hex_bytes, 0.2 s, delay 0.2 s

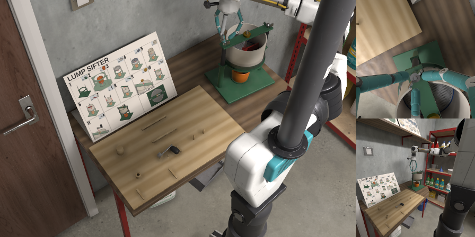R 188 1234 1289, 0 100 0, 36 0 93, 23, tips 0 -18 200, 16 9 199, -15 9 199. Base. Camera 1543, 0 81 59, 100 0 0

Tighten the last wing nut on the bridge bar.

80B7F57FF8007E8284DC0800800800800800800800800800800800800
